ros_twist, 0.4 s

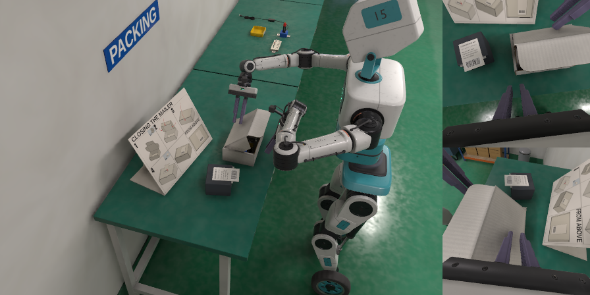R 584 -29 137, 1 58 -82, 100 -1 0, 20. L 405 115 132, 37 0 -93, 0 -100 0, 20. Base. Camera 242 1422 1341, 21 -70 -68, -96 -28 0

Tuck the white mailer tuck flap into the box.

right_twist: {linear: {x: -0.014, y: 0.000, z: -0.014}, angular: {x: 0.00, y: 0.00, z: 0.00}}
right_gripper: {position: 0.020}
left_twist: {linear: {x: -0.017, y: -0.160, z: 0.003}, angular: {x: 0.01, y: 0.88, z: -0.01}}
left_gripper: {position: 0.090}
cmd_vel: {linear: {x: 0.000, y: 0.000}, angular: {z: 0.000}}
